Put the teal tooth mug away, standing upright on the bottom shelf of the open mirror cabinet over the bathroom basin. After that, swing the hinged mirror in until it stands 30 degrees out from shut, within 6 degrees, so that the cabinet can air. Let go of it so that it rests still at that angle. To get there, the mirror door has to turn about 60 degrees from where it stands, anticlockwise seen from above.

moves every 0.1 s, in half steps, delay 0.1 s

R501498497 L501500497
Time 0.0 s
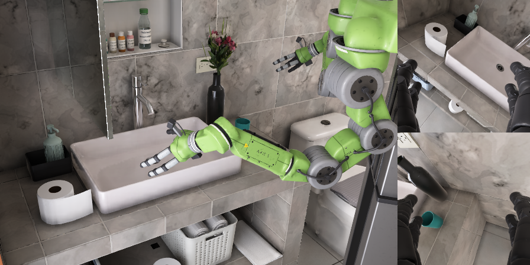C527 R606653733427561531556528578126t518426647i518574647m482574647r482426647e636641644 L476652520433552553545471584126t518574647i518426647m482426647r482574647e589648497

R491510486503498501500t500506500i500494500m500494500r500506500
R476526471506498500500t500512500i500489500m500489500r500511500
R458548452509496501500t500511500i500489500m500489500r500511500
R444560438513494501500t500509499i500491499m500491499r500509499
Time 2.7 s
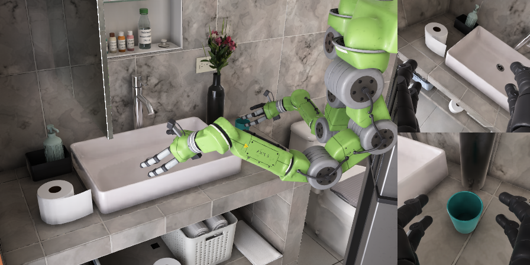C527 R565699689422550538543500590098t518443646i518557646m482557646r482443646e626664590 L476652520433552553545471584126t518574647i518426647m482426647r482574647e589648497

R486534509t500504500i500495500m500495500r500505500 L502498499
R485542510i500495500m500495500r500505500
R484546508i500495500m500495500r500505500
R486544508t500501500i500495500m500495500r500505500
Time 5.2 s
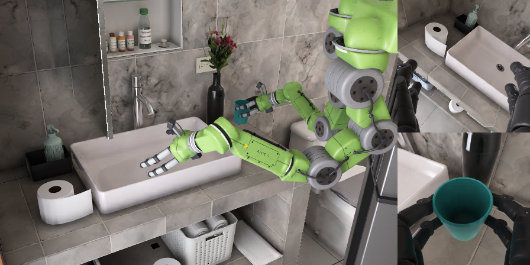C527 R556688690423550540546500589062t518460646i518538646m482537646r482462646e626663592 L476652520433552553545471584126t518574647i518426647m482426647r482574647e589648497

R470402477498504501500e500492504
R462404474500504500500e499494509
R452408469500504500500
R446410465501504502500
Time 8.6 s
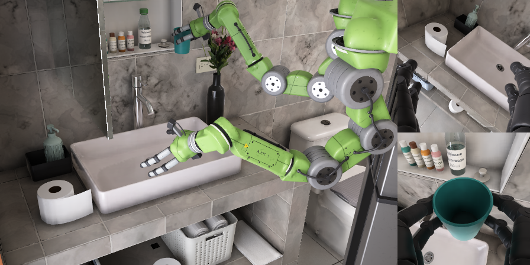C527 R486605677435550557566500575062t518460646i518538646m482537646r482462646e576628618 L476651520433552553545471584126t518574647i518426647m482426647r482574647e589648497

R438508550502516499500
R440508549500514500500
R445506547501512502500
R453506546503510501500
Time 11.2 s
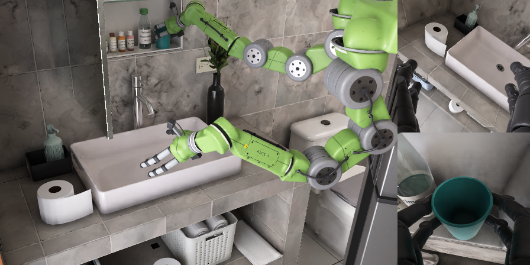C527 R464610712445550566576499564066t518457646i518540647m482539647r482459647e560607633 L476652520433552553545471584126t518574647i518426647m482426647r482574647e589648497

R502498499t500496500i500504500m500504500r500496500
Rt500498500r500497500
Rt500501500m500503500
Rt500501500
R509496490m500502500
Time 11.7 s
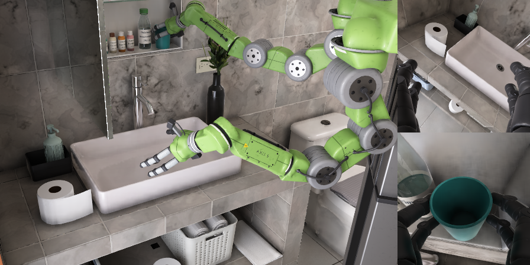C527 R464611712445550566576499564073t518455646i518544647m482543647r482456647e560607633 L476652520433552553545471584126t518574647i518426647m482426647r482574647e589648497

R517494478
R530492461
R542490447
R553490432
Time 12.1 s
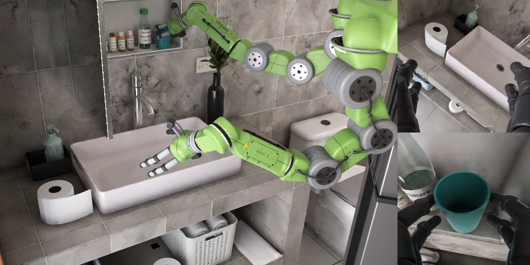C527 R467610708444550566576499565072t518455646i518544647m482544647r482456647e562611631 L476652520433552553545471584126t518574647i518426647m482426647r482574647e589648497

R562490421
R567492412
R567492412e532548456 Le497498499
R562494421
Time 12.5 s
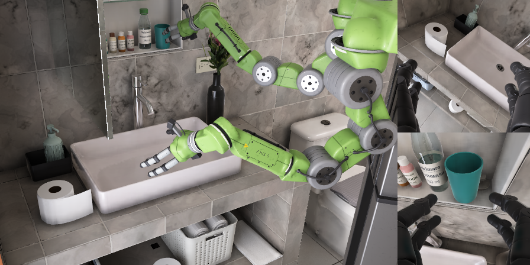C527 R479608692444550566576500565072t518455646i518544647m482544647r482456647e570622622 L476652520433552553545471584126t518574647i518426647m482426647r482574647e589648497

R550496436
R534496459
hold
hold
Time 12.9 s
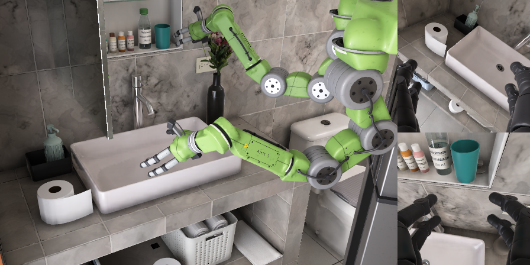C527 R490607678444550566576499565072t518455646i518544647m482544647r482456647e576629615 L476651520433552553545471584126t518574647i518426647m482426647r482574647e589647497

hold
hold
hold
R506496498
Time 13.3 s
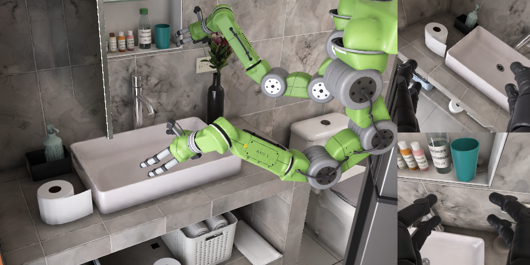C527 R490607678445550566576499564072t518455646i518544647m482544647r482456647e576629615 L476652520433552553545471584126t518574647i518426647m482426647r482574647e589647497

hold
hold
R502498499
hold
R507500497 L502498499499502503500t500497500i500504500m500504500r500496500
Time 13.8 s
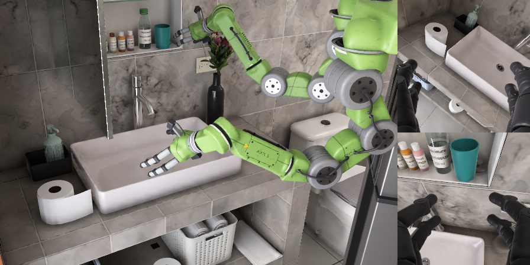C527 R490607678445550566576499564072t518455646i518544647m482544647r482456647e576629615 L476652520433552553545471584126t518574647i518426647m482426647r482574647e589647497

R531508492497500497500 L502492493486512509500t500491500i500509500m500509500r500491500
R559520486493502494500 L499484487474522516500t500488500i500512500m500512500r500488500
R585534482490502491500 L497478482464532523500t500490500i500511500m500511500r500489500
R601544483488502490500 L498476479457540527500t500493500i500511500m500511500r500489500
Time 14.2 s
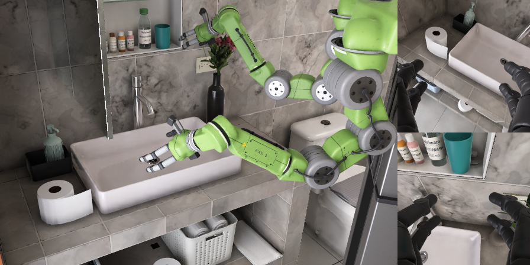C527 R498610676446554565577499564072t518455646i518544647m482544647r482456647e580631614 L476650518435553554556486582110t518563647i518437647m482437647r482563647e587647496

R605552488487502488500 L496474478454544531500t500494500i500511500m500511500r500489500
R602558497487502488500 L494474479455546532500t500495500i500511500m500511500r500489500
R598566503487502488500 L492476479455546532500t500494500i500511500m500511500r500489500
R595570508487502488500 L492476479456546532500t500493500i500511500m500511500r500489500
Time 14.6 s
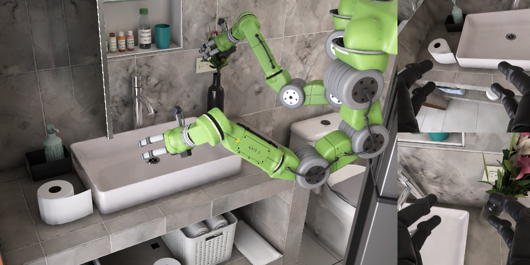C527 R519622675451563561577499563072t518455646i518544647m482544647r482456647e594638611 L475645514440558556578525557089t518555647i518450647m482450647r482550647e580645494

R593572514486502486500e558530489 L490474480456548532500t500492500i500511500m500511500r500489500e476488492
R591574519486502486500e551528489 L488474479458548531500t500491500i500512500m500512500r500488500
R588576524487502488500 L487474482460548530500t500491500i500511500m500511500r500489500
R585580527487502488500 L487476482461550532500t500491500i500505500m500505500r500495500
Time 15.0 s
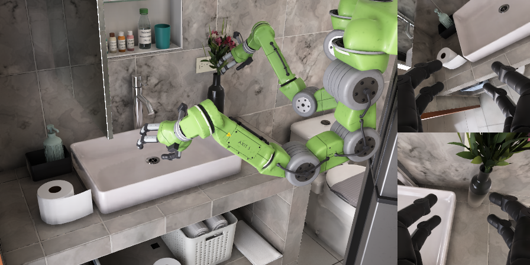C527 R539638678458572555578498563072t518455646i518544647m482544647r482456647e607645608 L472640510446562557581556516066t518545647i518463647m482463647r482537647e571641491

R584580528487502488500 L487476482462550534500t500491500i500504500m500504500r500496500
R579578527489504487500 L485478482462550534500t500497500
R567564524489504489500 L483476483464552533500t500493499i500514497m500514497r500486497
R551550517493502492500 L483478483464552533500t500497500i500501500m500501500r500499500
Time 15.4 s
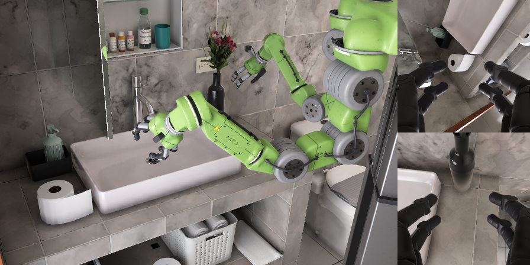C527 R555654684465580549579497562072t518455646i518544647m482544647r482456647e616649605 L469636506452566557562572469052t518537647i518469647m482469647r482531647e562637488

R530526510 L481478484465552533500i500499500m500499500r500501500
R511508502499500498500 L480480486466552534500t500498500i500494501m500494501r500506501
L480478486468554534500
L478478487468554534500t500498500
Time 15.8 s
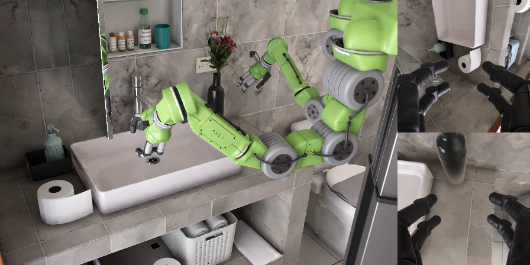C527 R560659685467582547579496562072t518455646i518544647m482544647r482456647e619650604 L464631503458570558525570433046t518533647i518470646m482470646r482530646e553632485

L479480489470554533500
L477482490471556535500
L477482490473556536500
L476482492473554536500
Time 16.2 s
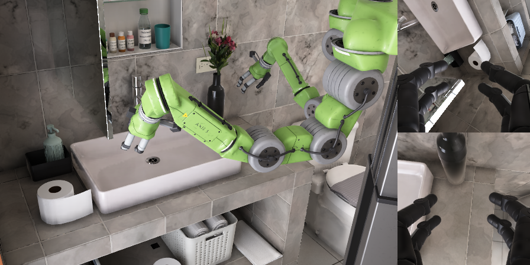C527 R560659685467582547579496562072t518455646i518544647m482544647r482456647e619650604 L459628500464573558477554419046t518531647i518469647m482469647r482531647e544625482

L476484492474554538500
L476484492475554542500
R503500501 L476484492476552543500
L476484494477550541500
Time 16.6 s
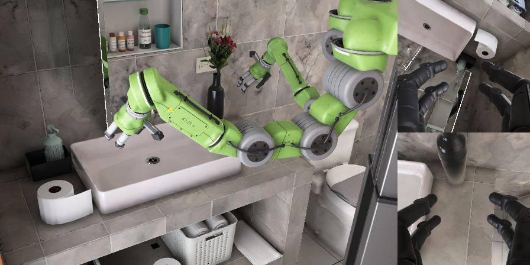C527 R560659685467582547579496562072t518455646i518544647m482544647r482456647e619650604 L453625498467574558434527429046t518531647i518469647m482469647r482531647e537620480

L480488497481542535500
L484490498485532527500
L493494498491516516500
hold
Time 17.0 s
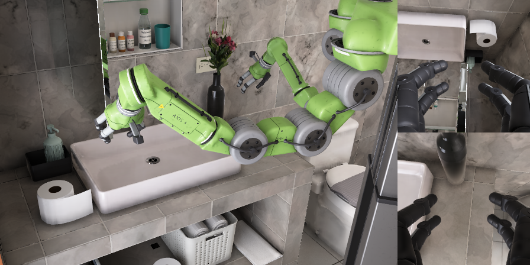C527 R560659685467582547579496562072t518455646i518544647m482544647r482456647e619650604 L449623497467574558414501450046t518531647i518469647m482469647r482531647e532618479

hold
L504498500500500500500
hold
L501498502t500496500i500503500m500503500r500497500
L496498512t500495500i500505500m500505500r500495500
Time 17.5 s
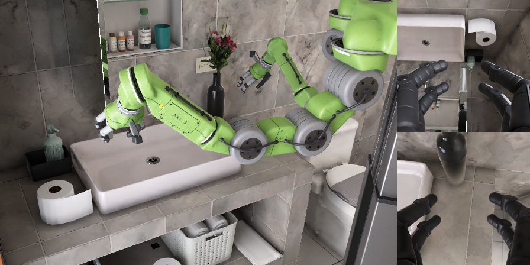C527 R560659685467582547579496562072t518455646i518544647m482544647r482456647e619650604 L449623497466574558413500450046t518531647i518469647m482469647r482531647e532618479

L490498525t500495500
L486498535t500495500i500505500m500505500r500495500
L482498541t500495500i500505500m500505500r500495500
L479498547t500495500i500505500m500505500r500495500
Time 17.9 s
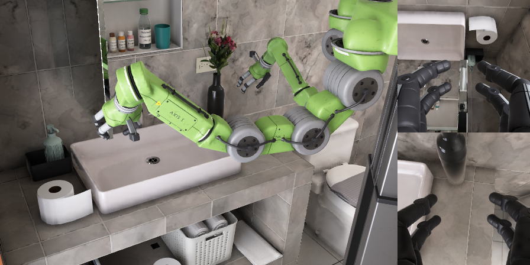C527 R560659685467582547579496562072t518455646i518544647m482544647r482456647e619650604 L446623502467574558413500450035t518525647i518474647m482474647r482526647e531617481

L479496545t500495500i500505500m500505500r500495500
L484498536t500495500i500505500m500505500r500495500
L488498526t500495500i500505500m500505500r500495500
L494498513t500495500i500505500m500505500r500495500
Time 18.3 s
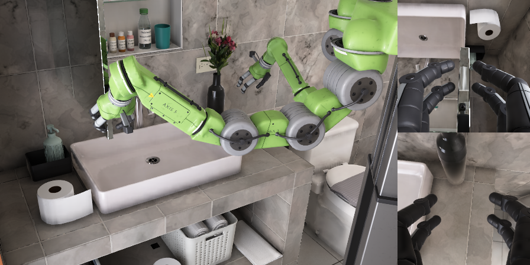C527 R560659685467582547579496562072t518455646i518544647m482544647r482456647e619650604 L441623511467574558413500450023t518519647i518480647m482480647r482520647e528615486

Lt500495500i500505500m500505500r500495500
L504498500500500500500t500495500i500505500m500505500r500495500
Lt500499500i500501500m500501500r500495500
Lt500497499i500503499m500503499r500498499
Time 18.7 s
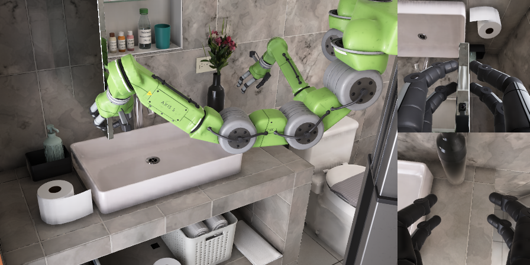C527 R560659685467582547579496562072t518455646i518544647m482544647r482456647e619650604 L440622512467574558413500450013t518514647i518485647m482485647r482515647e527615487

Lt500493497i500509496m500509496r500492496
Lt500489495i500516493m500516493r500487494
Lt500488494i500518492m500518492r500484493
Lt500488495i500517493m500517493
hold
L506496498
hold
L506496498
hold
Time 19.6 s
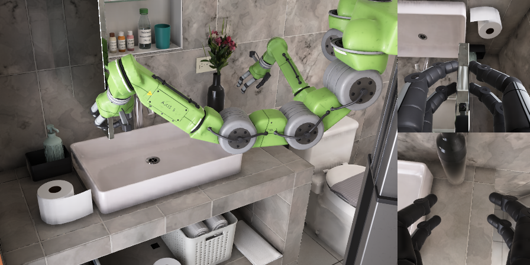C527 R560659686467582547579496562072t518455646i518544647m482544647r482456647e619650604 L440623513467574558413500450011t518513646i518486646m482486646r482513646e527615487

hold
L519496504500496500500
L534496515500494500500
L551496527500490500500
L566496537502488499500
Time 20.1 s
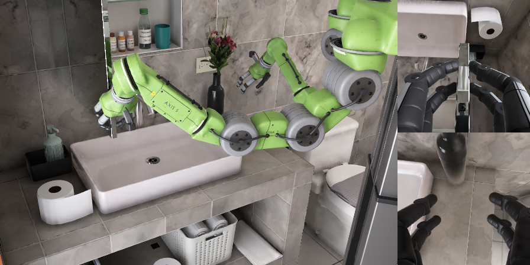C527 R560660685467582547579496562072t518455646i518544647m482544647r482456647e619650604 L443623514465574557415500448011t518513647i518486646m482486646r482513646e529618488

L579496549501486497500
L587496559501482497500
L587496565501482497500
L587496570501482497500
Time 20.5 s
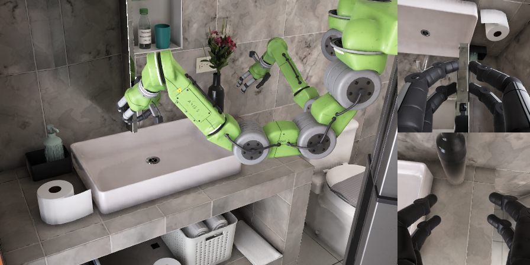C527 R560660686467582547579496562072t518455646i518544647m482544647r482456647e619650604 L458623525459574553421501438011t518513647i518486646m482486646r482513646e540628495

L583496571501482497500
L582496574503482497500
L579496577503482497500
L576496580501482497500
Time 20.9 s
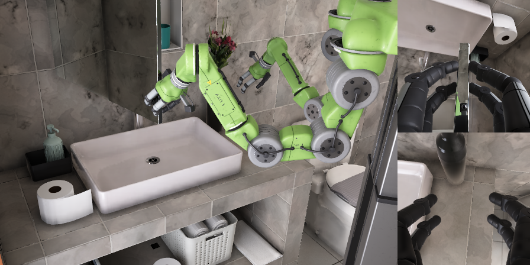C527 R560660686467582547579496562072t518455646i518544647m482544647r482456647e619650604 L474623541453574547431502428011t518513647i518486646m482486646r482513646e552636504

L573496583501482497500
L569496585502482499500
L566496588502482499500
L563496592504480499500
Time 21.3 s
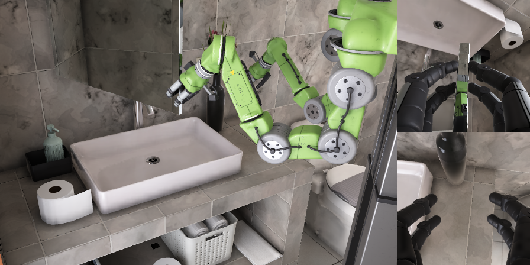C527 R560660686467582547579496562072t518455646i518544647m482544647r482456647e619650604 L488623559447574541442503419011t518512647i518486646m482486646r482513646e562639515

L559494593503480497500
L556494594504482499500
L552496596502482499500
L549496599502482499500
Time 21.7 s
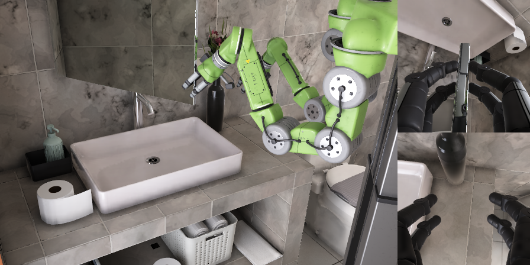C527 R560660686467582547579496562072t518455646i518544647m482544647r482456647e619650604 L499623579442575533455505411011t518513647i518486646m482486646r482513646e569638527

L545494601504482499500
L541494602504482499500
L538494603504482500500
L534494605504482500500
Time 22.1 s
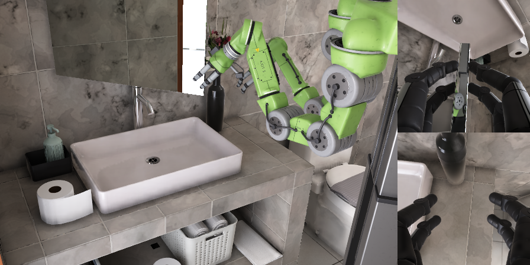C527 R560660686467582547579496562072t518455646i518544647m482544647r482456647e619650604 L506623600439575525468505405011t518512647i518486646m482486646r482513646e573634541

L528494607504482500500
L525494604504482500500
L519494595504484500500
L515494584504486500500r500486494
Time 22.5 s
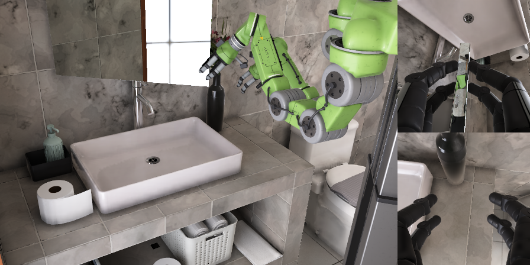C527 R560660686467582547579496562072t518455646i518544647m482544647r482456647e619650604 L510623622436575517482507402011t518512646i518485647m482486647r482512646e575624556

L513494568504490500500
L511494551504492499500
L509494535
L509494522503498501500
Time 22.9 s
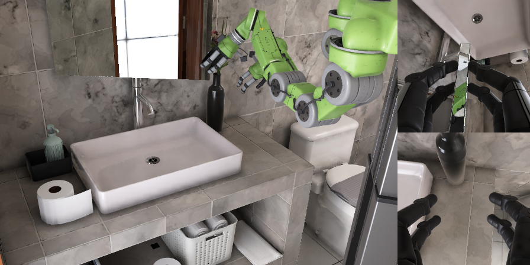C527 R560660686467582547579496562072t518455646i518544647m482544647r482456647e619650604 L511623637434575511492508401011t518512646i518485647m482485647r482512646e576613566

L509494512
hold
hold
hold
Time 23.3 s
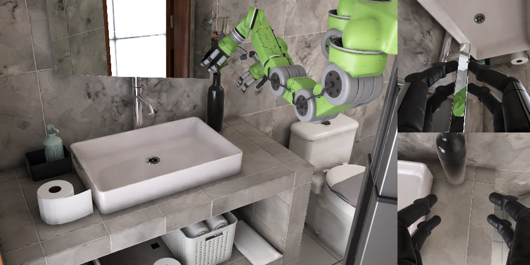C527 R560660686467582547579496562072t518455646i518544647m482544647r482456647e619650603 L511623641434574510493508401011t518512646i518485647m482485647r482512646e576610569

Lt500494498i500509497m500509497r500493498
Lt500501500i500501500m500501500r500499500
Li500499500m500499500r500501500
Lt500502500i500499500m500499500r500501500
Li500498499m500498499r500502499
Lt500502499i500497499m500497499r500502499
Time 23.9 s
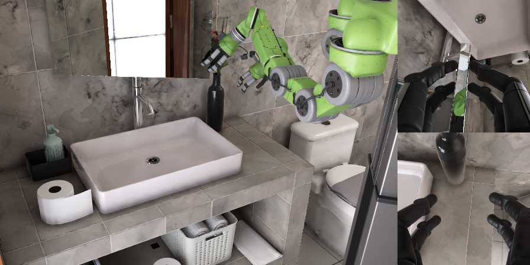C527 R561659686467582547579496562072t518455646i518544647m482544647r482456647e619650604 L512622641434574511493508401015t518514647i518483647m482484647r482514646e576610569

Lt500508500i500492500m500492500r500509500
Lt500510500i500492500m500492500r500509501
hold
hold
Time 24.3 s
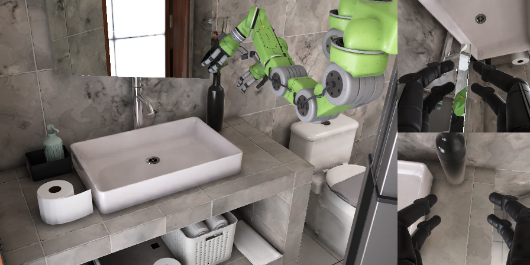C527 R561660686467582547579496562072t518455646i518544647m482544647r482456647e619650604 L512622641434574511493509401028t518522647i518477647m482477647r482521646e576610569

Lr500502500
hold
L509498496501500497500
L525498497500500494500
L542498497500500489500
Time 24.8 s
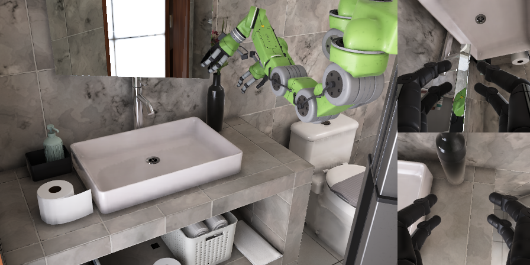C527 R560660686467582547579496562072t518455646i518544647m482544647r482456647e619650604 L513622641435575511493509401034t518525647i518475647m482475647r482525646e576610569

L557496497501500485500
L562494489500500483500
L561494474500500483500
L553492454499500487500
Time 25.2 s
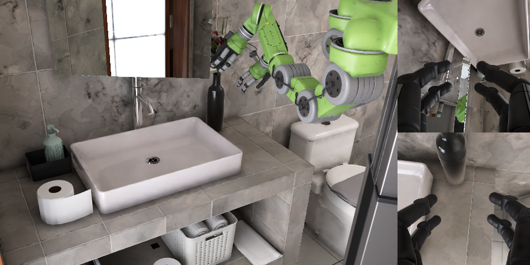C527 R560660686467582547579496562072t518455646i518544647m482544647r482456647e619650604 L523622641442581512493510401034t518525647i518475647m482475647r482525646e579609568

L538490432
L525488426
L518490435
L511494457
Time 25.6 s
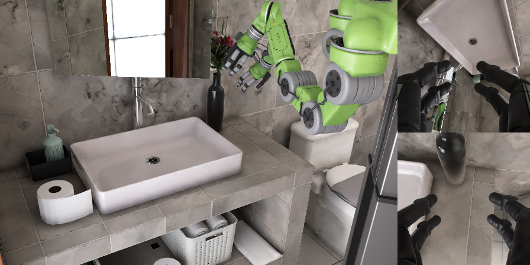C527 R560660686467582547579496562072t518455646i518544647m482544647r482456647e618650604 L532620629446583513493511401035t518525647i518475647m482475647r482525646e583613561

L505498479497498499500
hold
hold
L501498497
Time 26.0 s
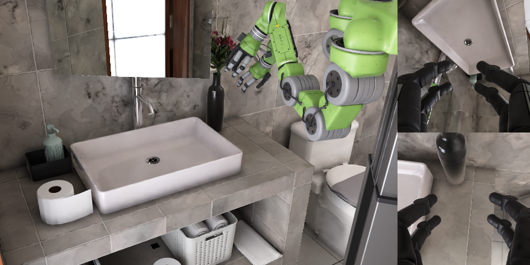C527 R560659686467582547579496562072t518455646i518544647m482544647r482456647e618650604 L534620624446584512494510401035t518525647i518475647m482475647r482525646e584614558

hold
hold
L502498493
L502498493
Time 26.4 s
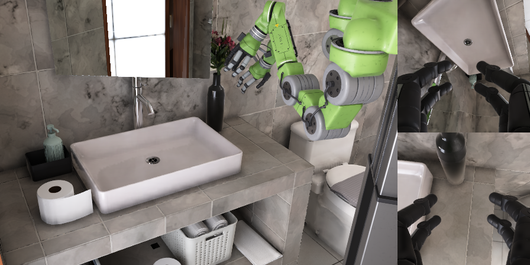C527 R560660686467582547579496562072t518455646i518544647m482544647r482456647e618650604 L533619624447584511494510401035t518525647i518475647m482475647r482525646e584614558

hold
hold
hold
hold
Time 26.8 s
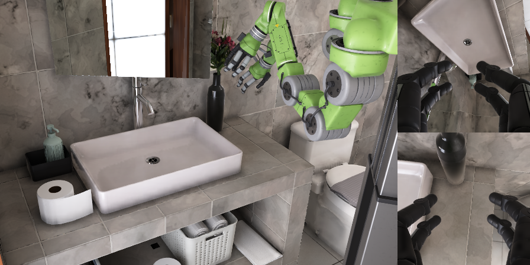C527 R560660686467582547579496562072t518455646i518544647m482544647r482456647e618650604 L533619623447584511494510401035t518525647i518475647m482475647r482525646e584614557

hold
hold
hold
hold
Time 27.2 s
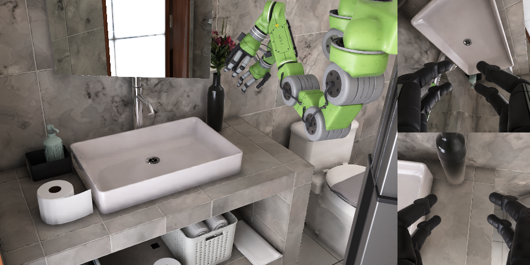C527 R560660686467582547579496562072t518455646i518544647m482544647r482456647e618650604 L533619623447584511494510401035t518525647i518475647m482475647r482525646e584614557

hold
hold
hold
hold
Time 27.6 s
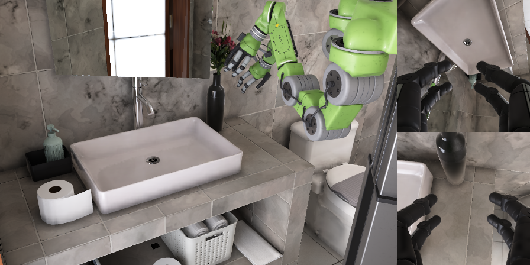C527 R560660686467582547579496562072t518455646i518544647m482544647r482456647e618650604 L533619623447584511494510401035t518525647i518475647m482475647r482525646e584614557

done
